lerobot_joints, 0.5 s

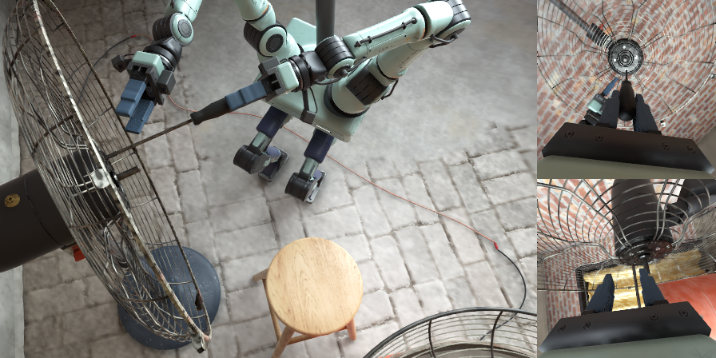R joints 22 -7 43 89 14 -3 -120, 512 -122 1077, 96 26 4, 2 6 -100, 45. L joints -13 -19 23 106 -12 3 -66, 381 19 1071, 85 -53 -3, 27 39 88, 26. Torso joints 18. Camera 762 321 1775, -36 -21 -91, -51 86 1
{"right_j1.pos": 22.3, "right_j2.pos": -7.3, "right_j3.pos": 42.8, "right_j4.pos": 89.2, "right_j5.pos": 14.5, "right_j6.pos": -3.2, "right_j7.pos": -120.0, "right_grip.pos": 48, "left_j1.pos": -12.5, "left_j2.pos": -19.4, "left_j3.pos": 23.2, "left_j4.pos": 106.3, "left_j5.pos": -11.8, "left_j6.pos": 2.5, "left_j7.pos": -66.3, "left_grip.pos": 28, "t1.pos": 17.7}

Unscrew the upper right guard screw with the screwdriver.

{"right_j1.pos": -14.6, "right_j2.pos": -10.8, "right_j3.pos": 11.2, "right_j4.pos": 107.1, "right_j5.pos": -10.8, "right_j6.pos": -23.8, "right_j7.pos": -92.7, "right_grip.pos": 48, "left_j1.pos": -12.3, "left_j2.pos": -19.1, "left_j3.pos": 23.5, "left_j4.pos": 106.1, "left_j5.pos": -12.8, "left_j6.pos": 2.3, "left_j7.pos": -67.1, "left_grip.pos": 0, "t1.pos": 17.7}
